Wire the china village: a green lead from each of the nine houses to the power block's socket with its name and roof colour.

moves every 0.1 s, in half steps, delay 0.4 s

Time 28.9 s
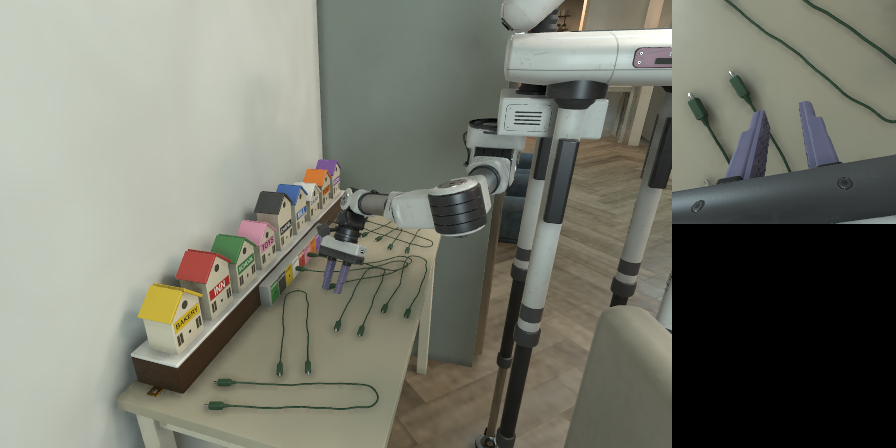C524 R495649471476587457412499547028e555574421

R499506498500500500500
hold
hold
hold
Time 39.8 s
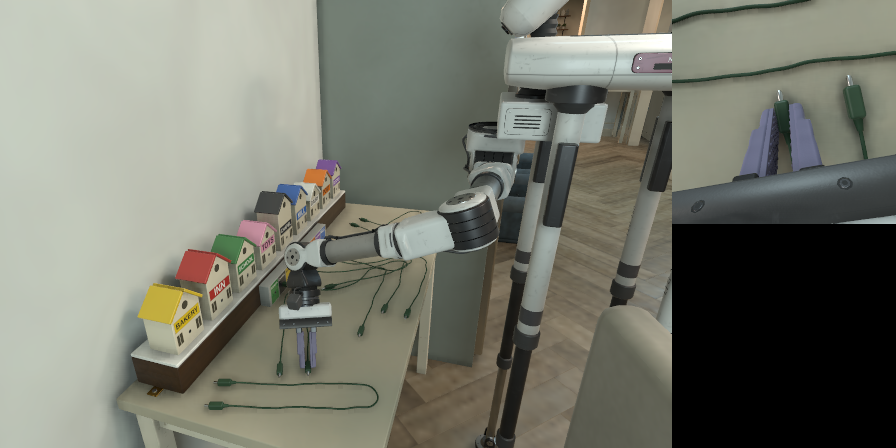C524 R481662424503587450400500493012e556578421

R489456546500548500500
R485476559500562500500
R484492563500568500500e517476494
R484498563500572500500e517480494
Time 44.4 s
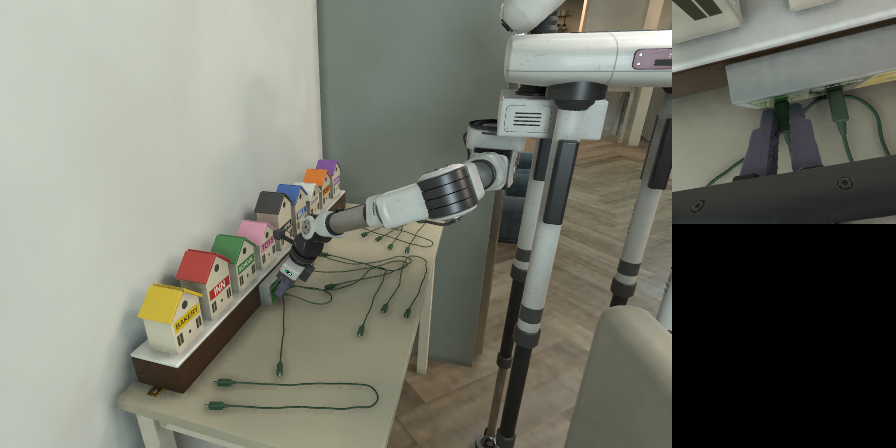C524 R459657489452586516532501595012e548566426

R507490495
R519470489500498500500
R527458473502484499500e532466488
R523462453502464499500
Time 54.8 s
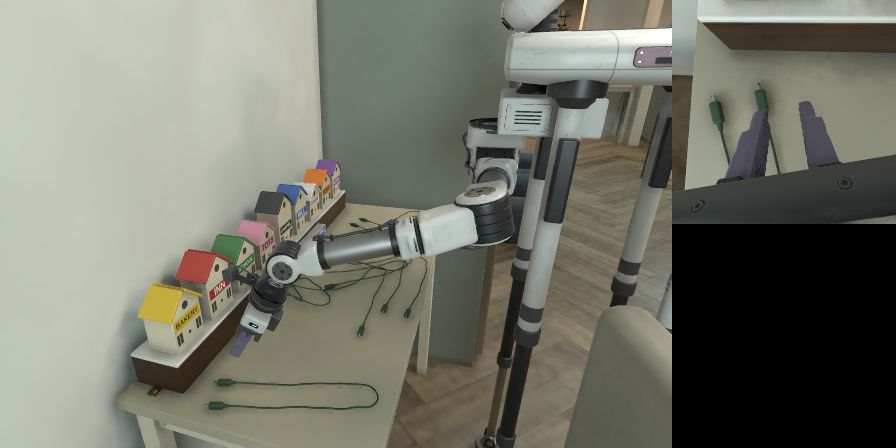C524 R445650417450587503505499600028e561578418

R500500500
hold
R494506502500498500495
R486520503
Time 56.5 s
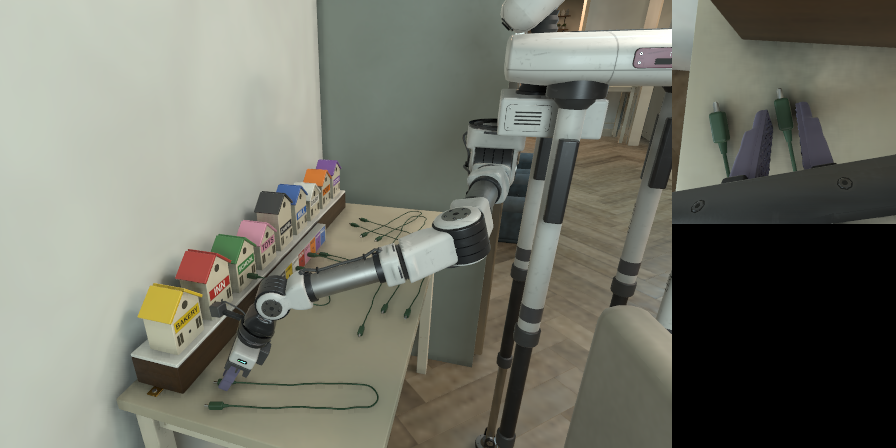C524 R439662414450587501503500600016e555586422

hold
R498470501
R499440503500504500500e506466494
R499418509500516500500e506458494
R495412517502526499500
R482418526502536499500
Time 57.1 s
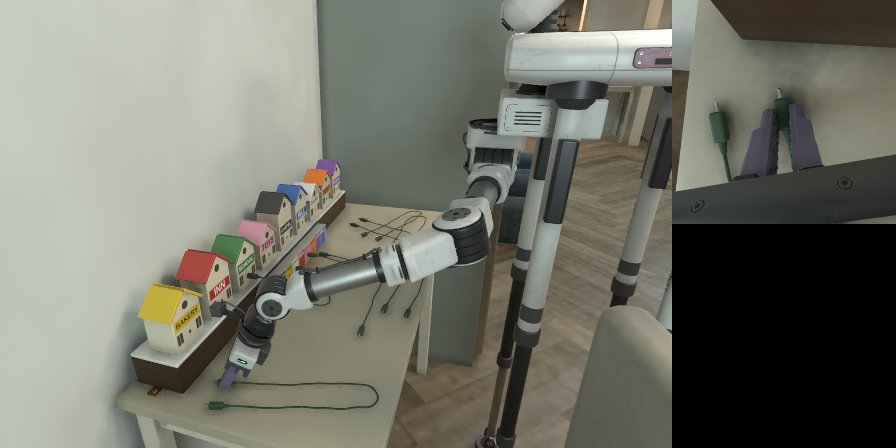C524 R439662414450587501503500600012e555586422

R469438532500540500500
R460468529500526500500
R461494521500510500500
R474504511
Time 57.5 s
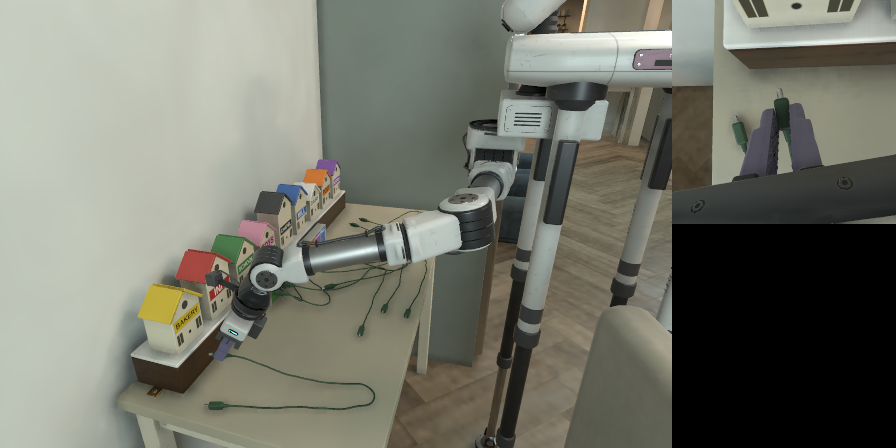C524 R438644417451587508517500599012e556578421

hold
R499500498
hold
hold
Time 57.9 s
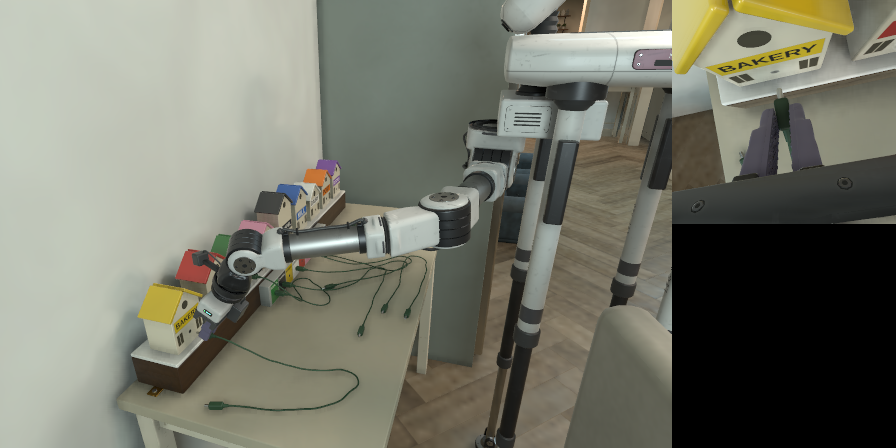C524 R430638423453587517533500594012e546579426

hold
R492500503
R483500506
R482502509e483498512
R485502505e487494511
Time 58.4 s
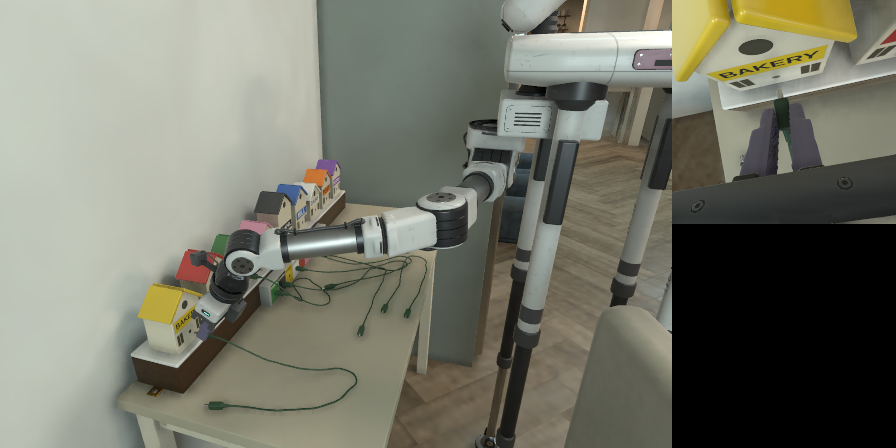C524 R430638422453587516533500595012e546579426

R487498505
R483500506
R481502507
R479502507
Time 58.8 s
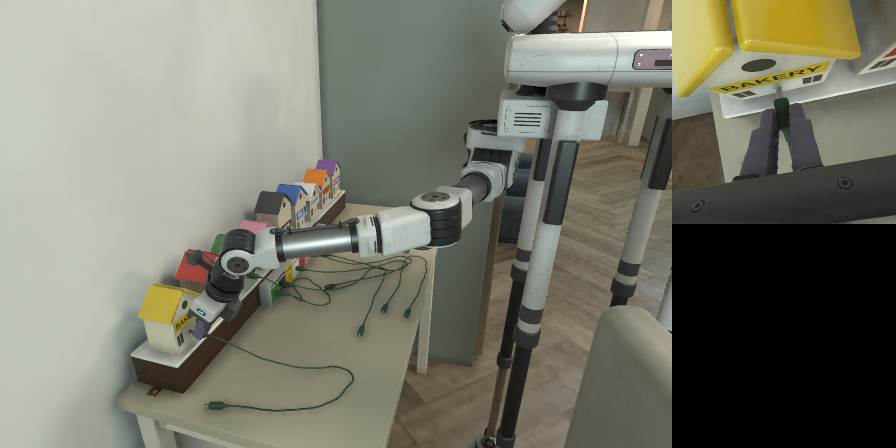C524 R427638423453587516533500595012e543579428

R476502509
R474504510
hold
hold
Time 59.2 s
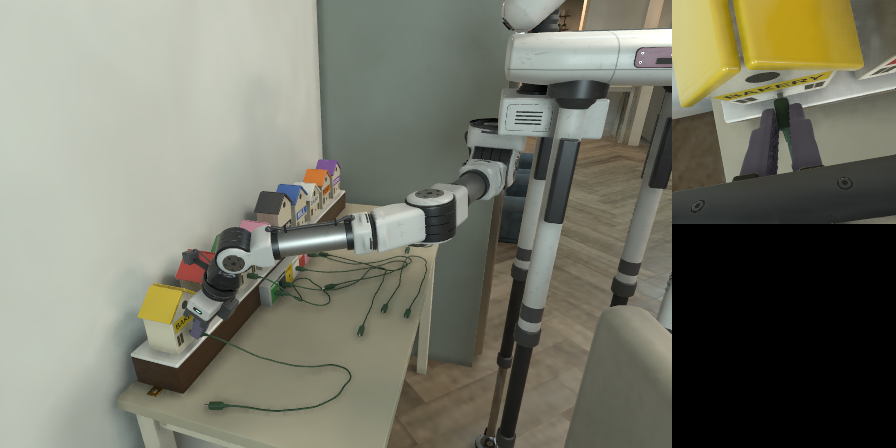C524 R426638424454587516533499594012e541579430

R491504503
R500504500
R503502501
R503502501
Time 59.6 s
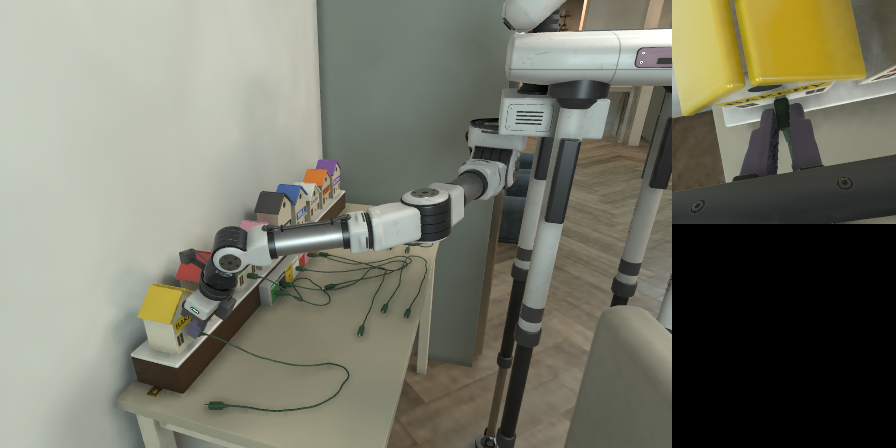C524 R425638424455588516532499595012e540579431

hold
hold
R503502501500502500516
hold
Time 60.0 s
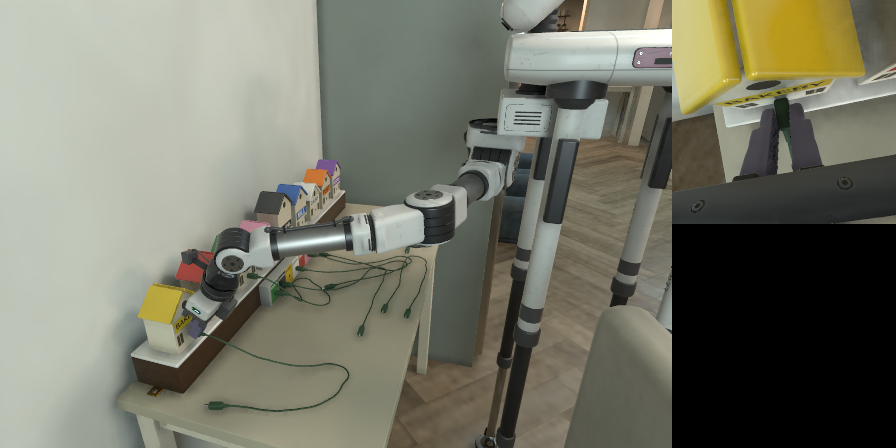C524 R425638424453587516532500595012e542579429

hold
hold
hold
hold
R509490495
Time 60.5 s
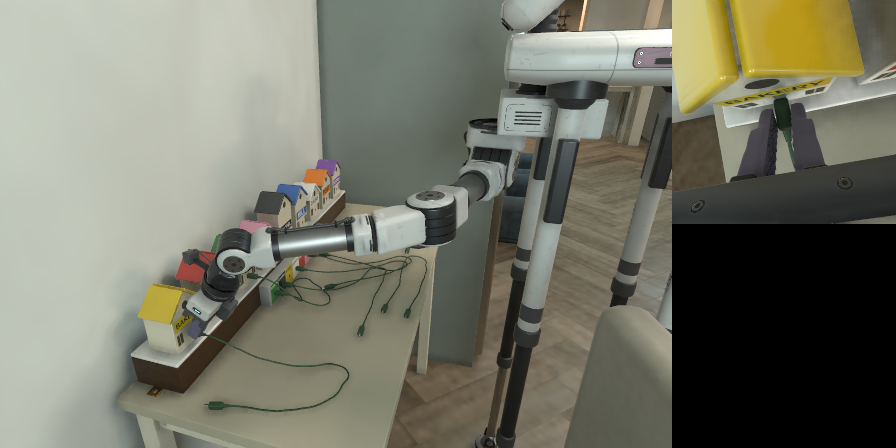C524 R425638424452586516533500594028e542580429

R525470487502498499500
R543468465502490499500
R555490440500478500500
R559520421500470500500
R555548412500466500500e552498473
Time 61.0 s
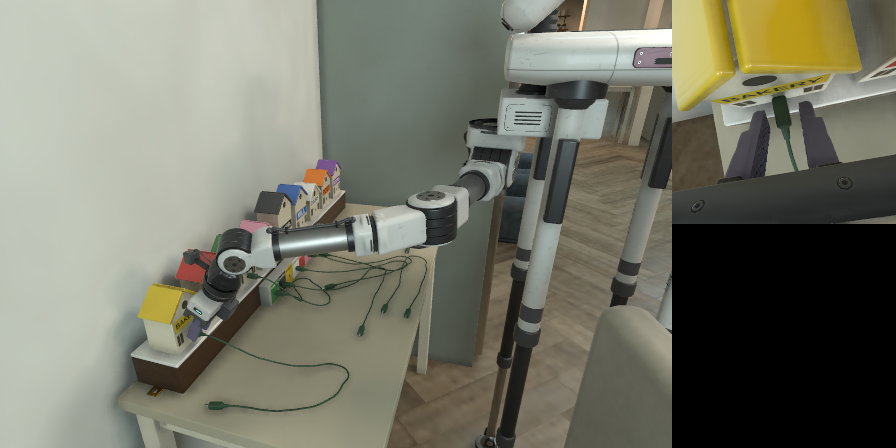C524 R427637423453587516533500594028e545578427

R542566421500468500500e532504484
R525574444499476498500
R506572468501486497500
R495560487
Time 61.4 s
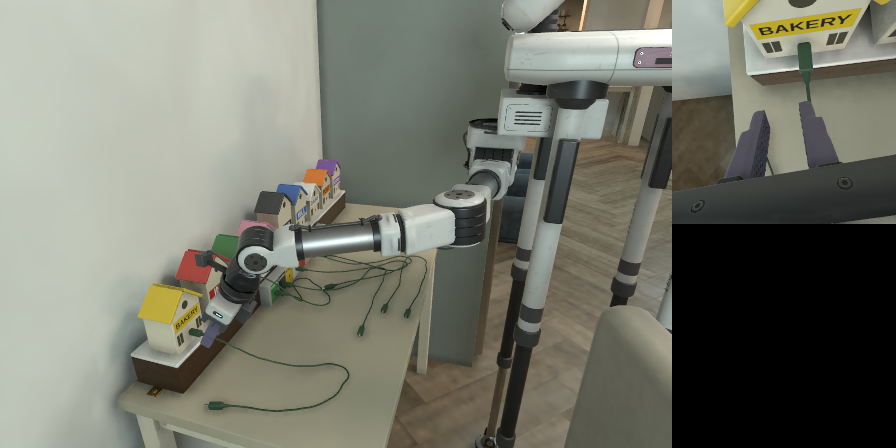C524 R439637410450586508516500599028e557577420

R495540498
R496516501498500501500
hold
R500500500
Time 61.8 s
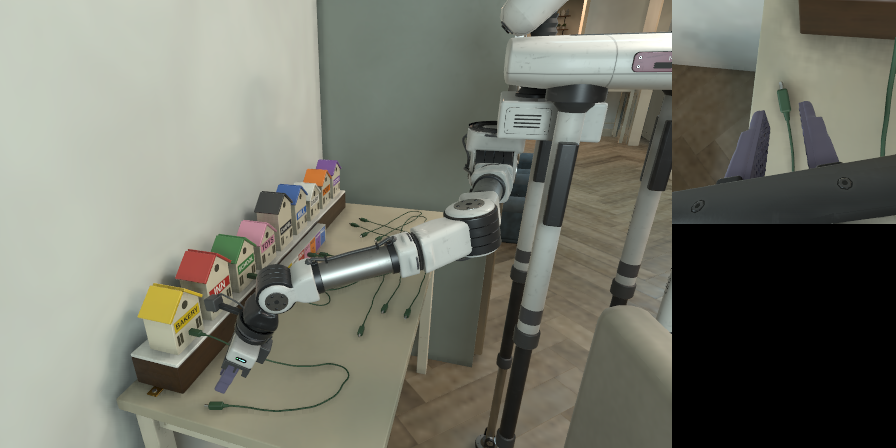C524 R443651399451587501501499600028e558582420

hold
R496508499500502500495
R485520501500504500500
R482530502501506502500
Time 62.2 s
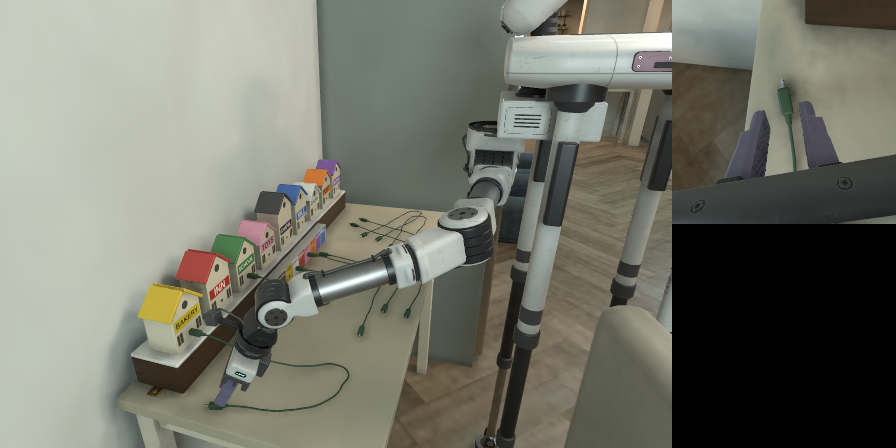C524 R442656399450587500500500600028e557585421

R484530504
R492522501
hold
hold
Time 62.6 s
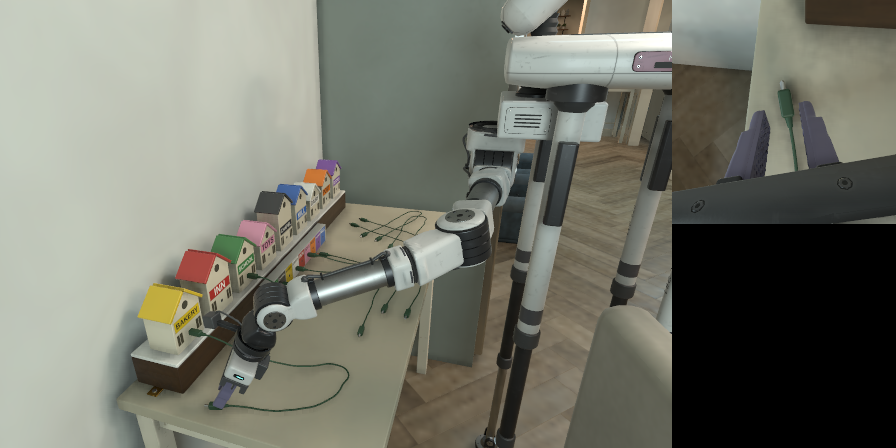C524 R440659399450587502503500600028e554589423

R500500500500500500477
hold
hold
R500500500
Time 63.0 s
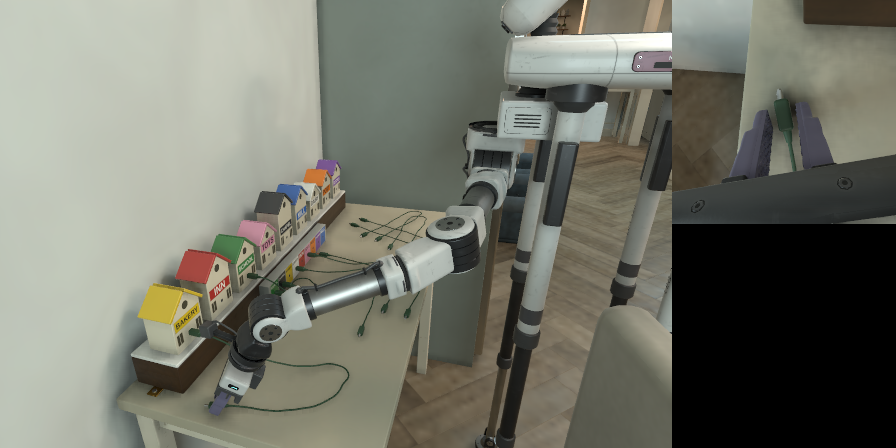C524 R438662399450586502504500600023e552591424

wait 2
R500472500e505476496
R500442500e505458492
R503422501497500499500
R504420511
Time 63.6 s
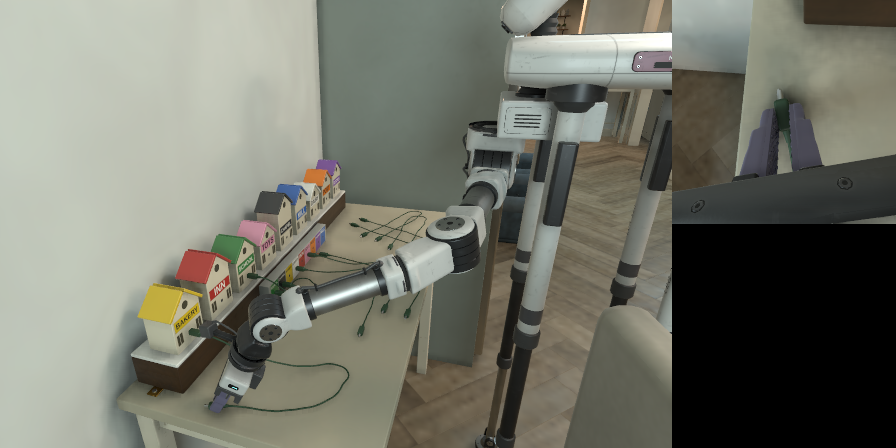C524 R438662399450586502504500600012e552591424

R512424532500504500500
R522436556
R530460583501506502500e546452481
R538484605501510502500e545456484
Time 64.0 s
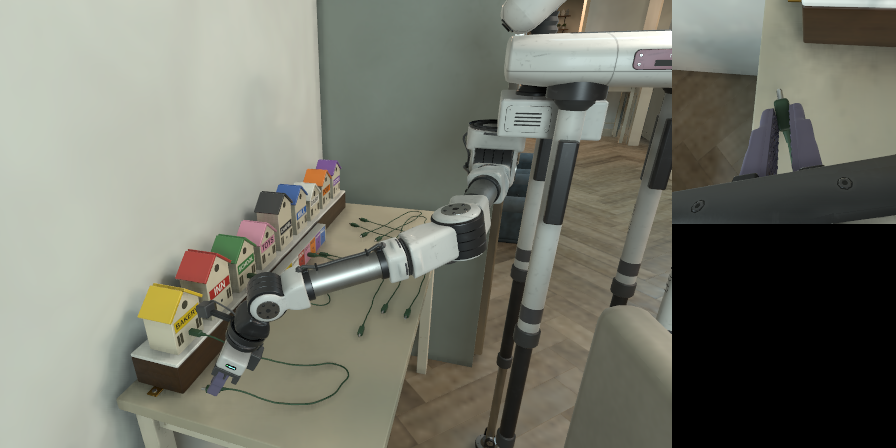C524 R439650400450587501504501600012e553584422

R544500616502510499500e540466488
R544506616502510499500e533470492
R544506616500510500500e524470496
R545508618500510500500e516472498
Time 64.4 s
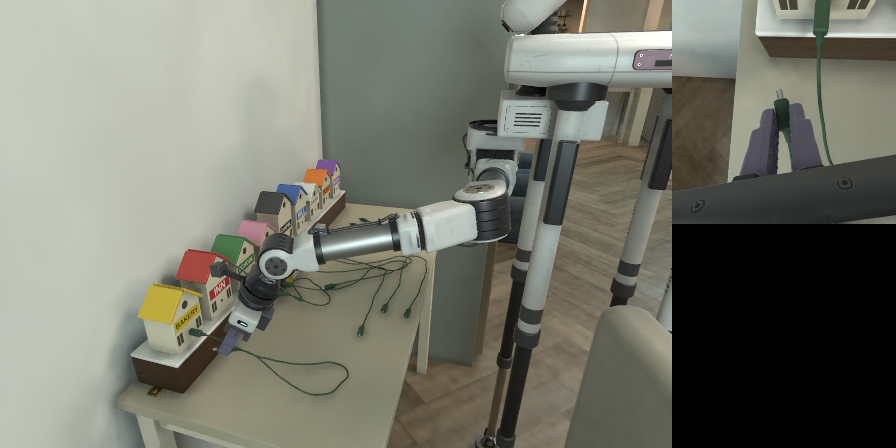C524 R444638414449586503507501600012e561573418

R543506619503510501500e507476502
R544508616502510499500e503486501
R544506616500510500500e493486505
R545506618500510500500e487490505
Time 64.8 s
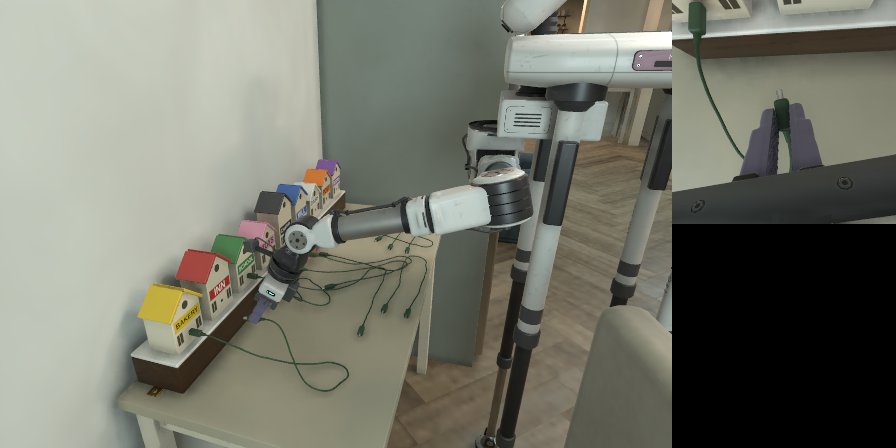C524 R455639443449586507515501599012e569564417

R545506618502510499500e479496507
R544506616503510501500e472506510
R543508614501510502500e467512510
R539510614500510500500e454520514
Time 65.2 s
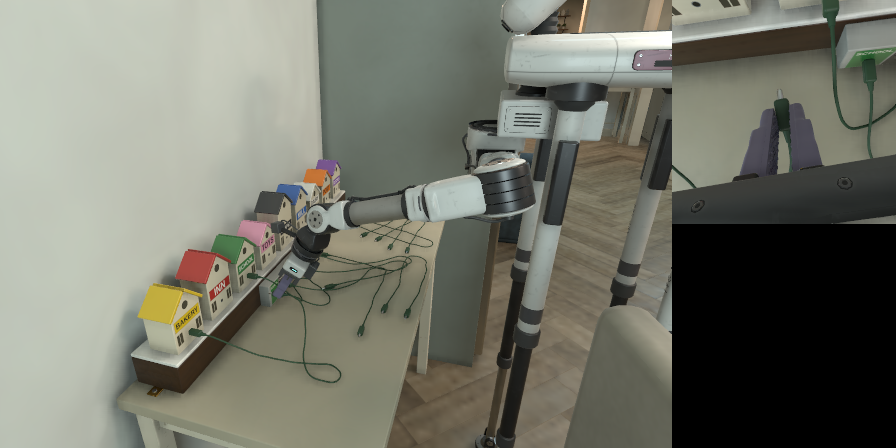C524 R465640468449585511522501598012e568561417

R528522601500508500500e447532517
R513536583500506500500e444538520
R496548559502504499500
R482552538
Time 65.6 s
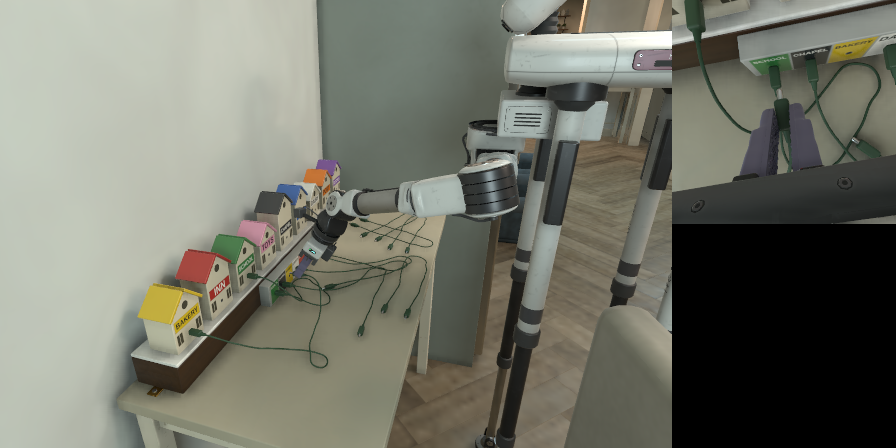C524 R474642493449585515529500596012e560563420

R476548521500502500500
R478542510
R489524504
hold
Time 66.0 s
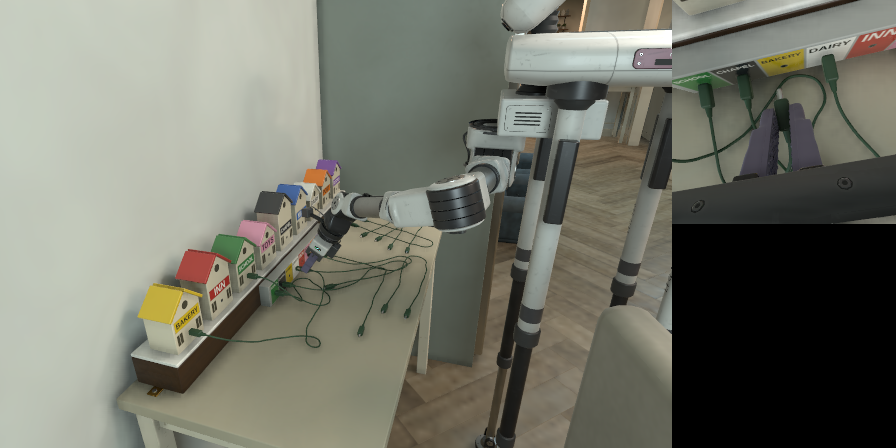C524 R474651507450585517532500595012e549573424

hold
hold
R491500503
R481498507
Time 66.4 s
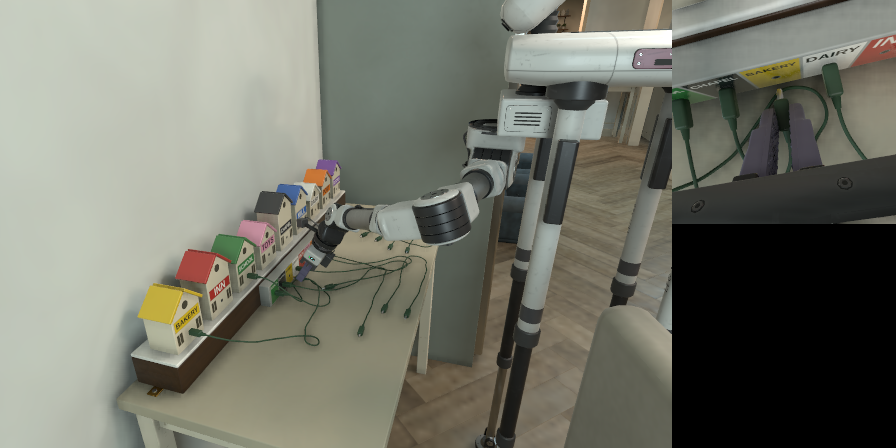C524 R471657509450585517533500594012e546578426

R481498507
R487500505e486494509
R486500503
R483500506
R479502507
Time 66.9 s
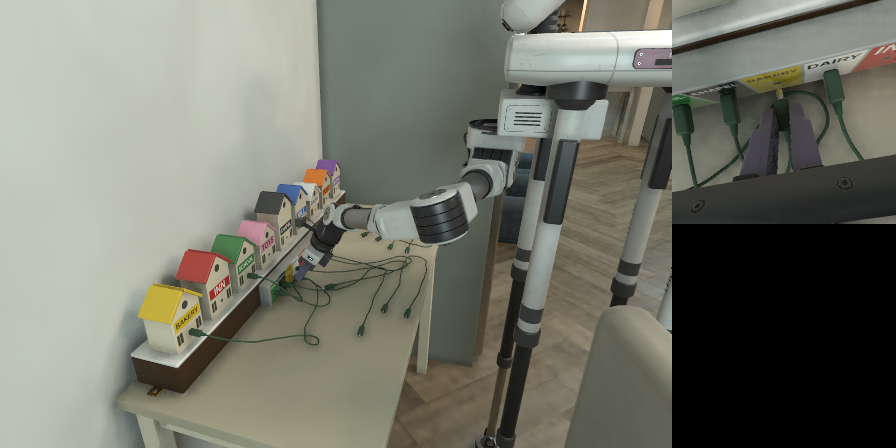C524 R469657509450585517533500594012e544578428

R479502507
R479502507
R476502509501500504500
hold
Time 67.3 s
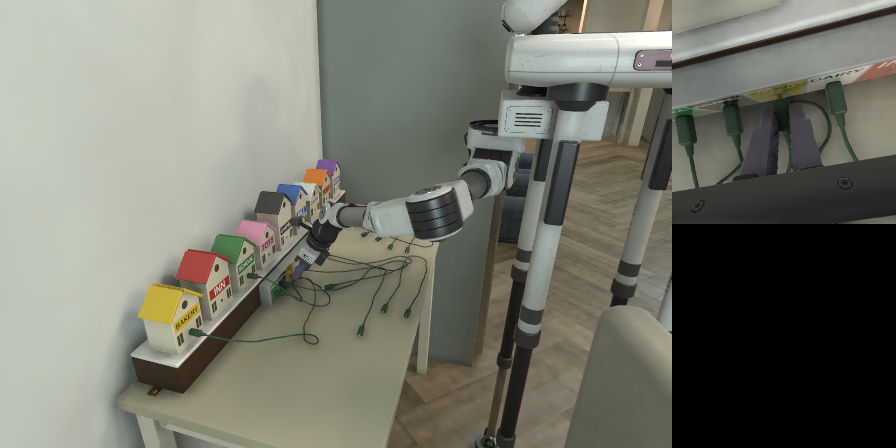C524 R467657510451585517533500595012e542577429

hold
R489502504
R500502500
R502502499
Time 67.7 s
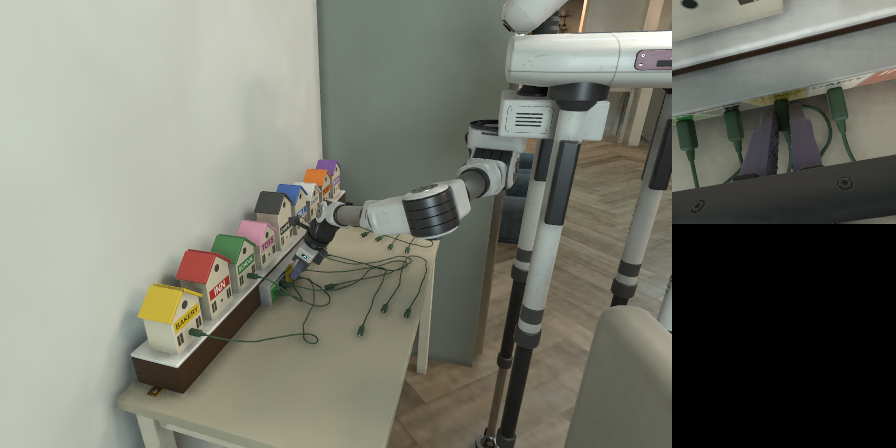C524 R467657510452586516532500595012e541576430

hold
hold
hold
R500502500500500500516
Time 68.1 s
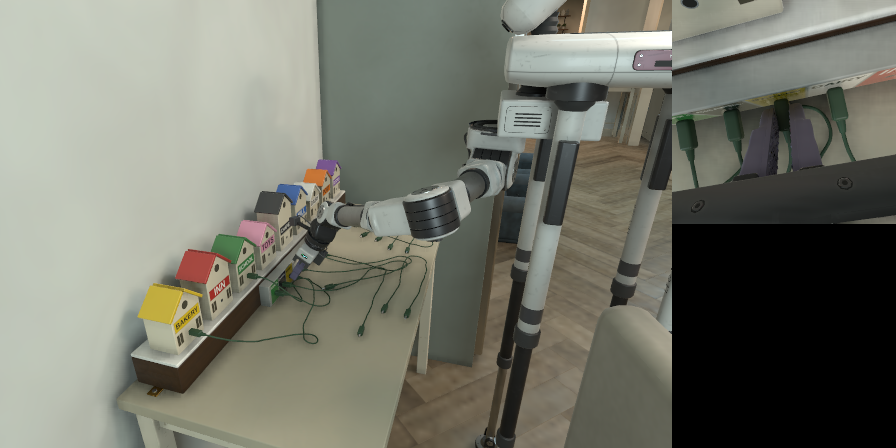C524 R467657510451585517532500595012e542577429

hold
hold
hold
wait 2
R502496499
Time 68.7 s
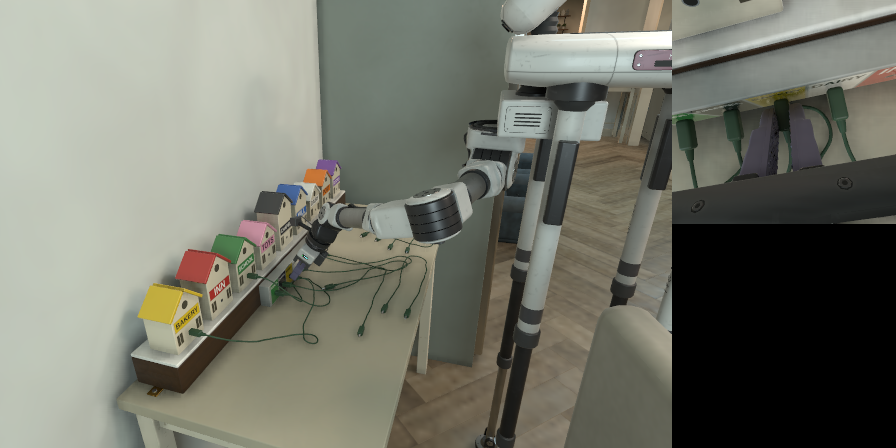C524 R467657510450585517532500595012e543578428

R515478495500498500500
R531462487500494500500e525468482
R546458473500478500500
R554464461499458498500
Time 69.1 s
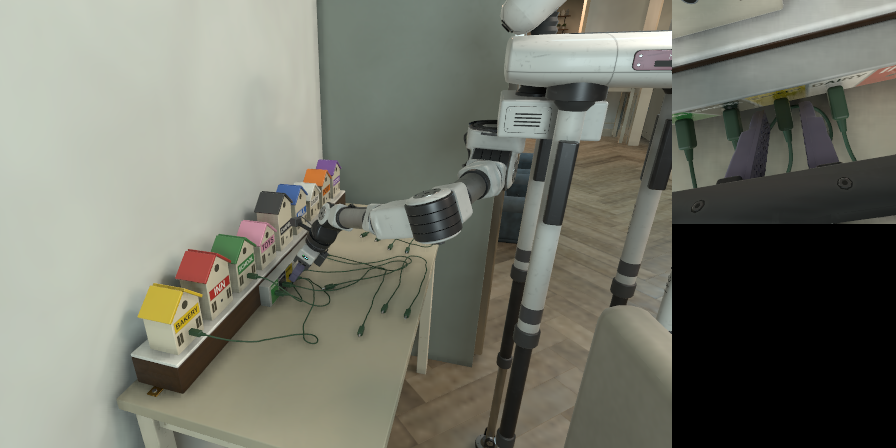C524 R467657510450585517532500595028e543578428

R554478455499444498500
R553490453499436498500e512512491
R553496453501432497500e502514499
R554496451501430497500e498516501
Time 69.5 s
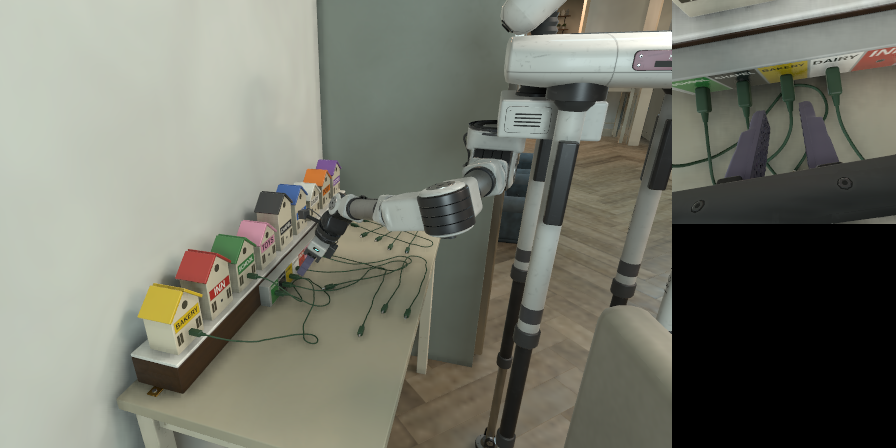C524 R476648505448585508516500599028e550574424

R554496451499430498500e496518501
R557498452499432498500e497522503
R558498454499432498500e500526500
R558496456501432497500e500508500
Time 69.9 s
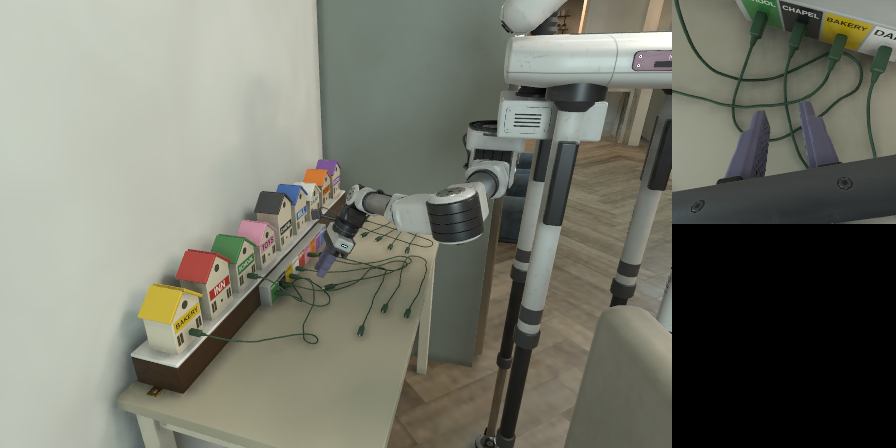C524 R488646494451586483467500594028e552577423

R558496456501434497500
R557496458499442498500
R549496465499462498500
R539496471500480500500
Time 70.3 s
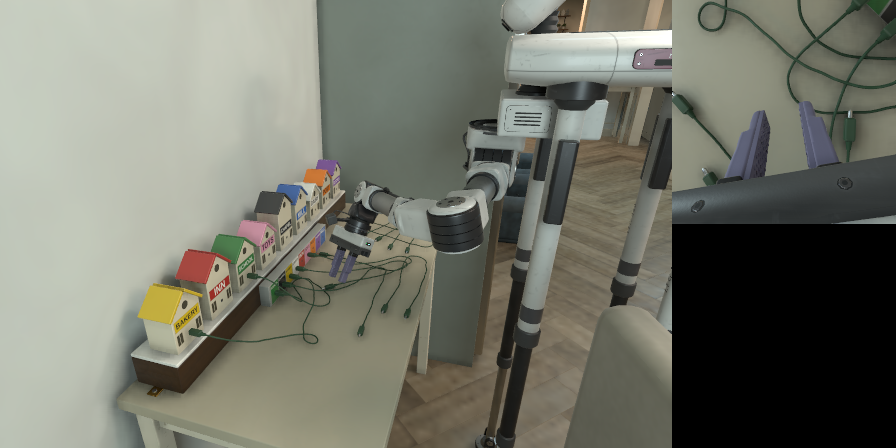C524 R499646485464586465430500571028e552580423

R522498484500490500500
Re488418502
Re481418507
hold
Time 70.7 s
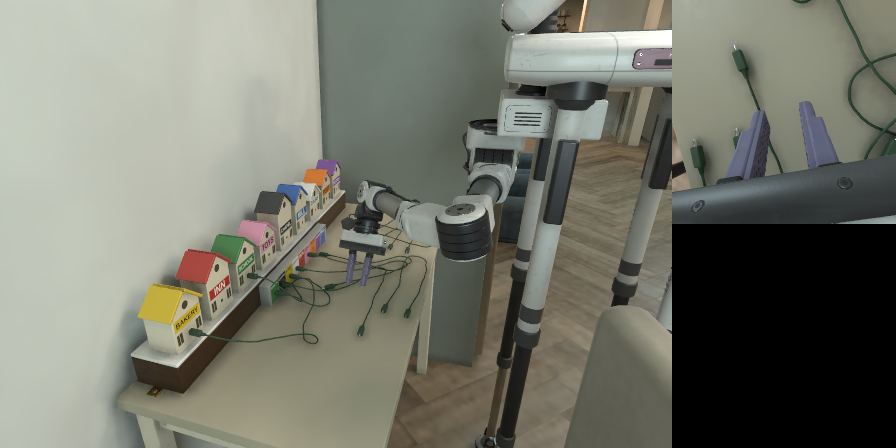C524 R511644476479587454409500541028e558583420

hold
hold
B499500500
B492497500
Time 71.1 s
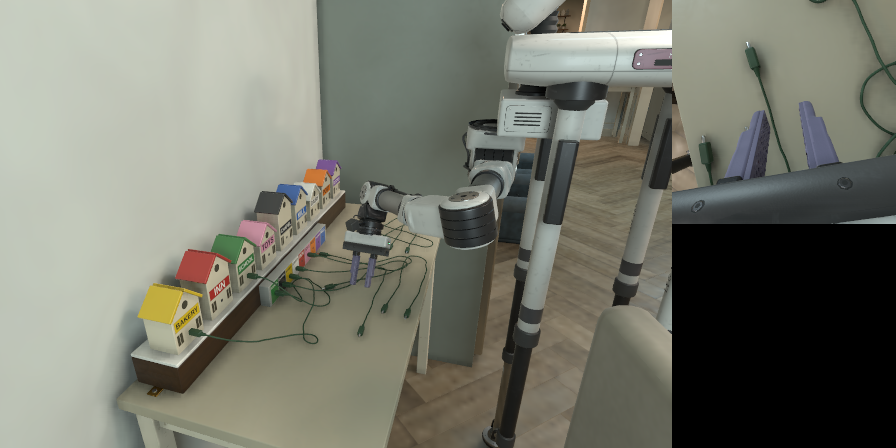C524 R512644475480586454408500539028e557577420

B478492500
B464486500
B454483500
B451481500
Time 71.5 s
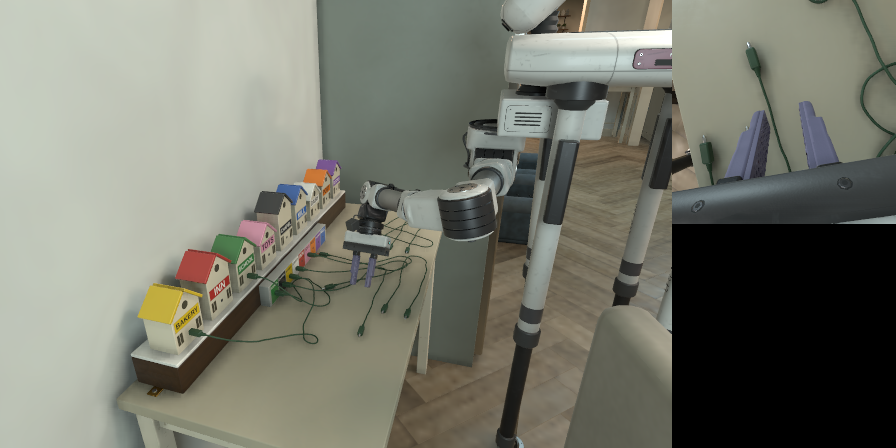C524 R512645476481587454408500539028e556573421

B454483501
B462486501
B476491500
B491496500
